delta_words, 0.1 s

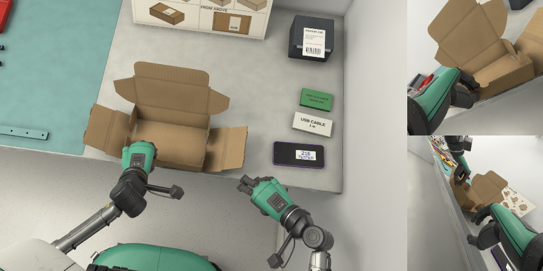R 143 973 196, -27 90 33, -62 -42 66, 31, tips 15 24 124, 23 70 125, 6 70 125, -10 40 66, -21 39 60. L -119 978 288, 1 98 19, -3 19 -98, 0, tips 15 -41 123, 25 -51 125, 5 -53 125, -10 -43 56, -22 -42 51. Base. Camera 1829, 2 94 34, 100 -3 0

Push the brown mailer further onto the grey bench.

R down 1 away 2 tipaway 0 open 1t500500500i500500500m500500500l500500500 L left 1 down 3 away 2 tipaway 0t505468483i493516492m499517490r500500500l500500500 B520506500
